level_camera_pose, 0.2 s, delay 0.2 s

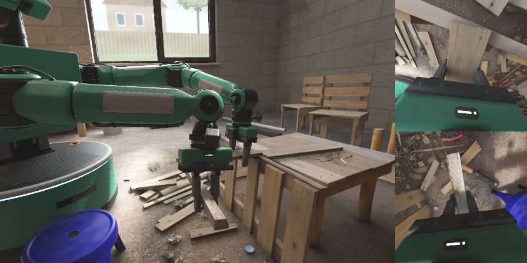R 8 249 375, -3 96 -27, -96 -10 -27, 27. L 131 258 645, -9 100 -3, 48 2 -88, 60. Camera 540, -1 23 97, 100 4 0
R502562344497596473404490473027 L533564411491600497548502412060

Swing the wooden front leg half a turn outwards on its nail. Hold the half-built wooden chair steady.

R501562343497596473404490475000 L533564411491600497548502412050
